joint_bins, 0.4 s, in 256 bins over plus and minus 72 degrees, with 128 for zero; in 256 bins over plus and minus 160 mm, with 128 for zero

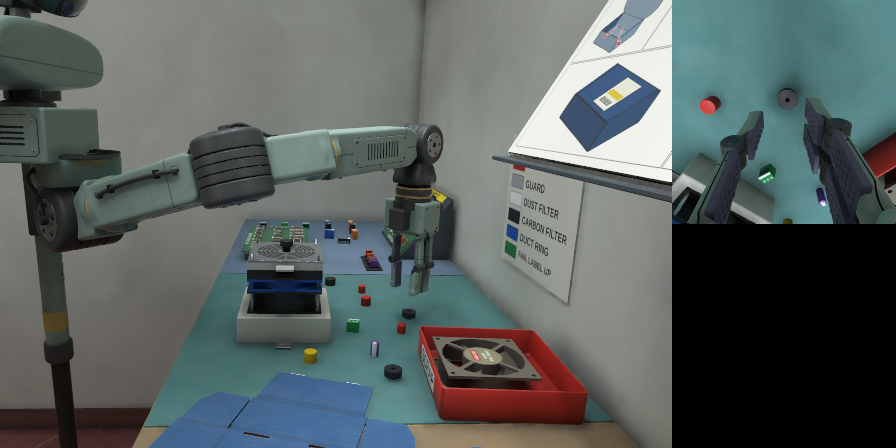R joints 42 107 -89 85 -73 93 1, 787 17 74, -1 0 -100, 67 -74 0, 39. Torso joints 567. Base. Camera 592 -880 366, 7 98 -21, 100 -6 3

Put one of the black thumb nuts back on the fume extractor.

127 127 127 127 127 127 129 83 128 128 128 128
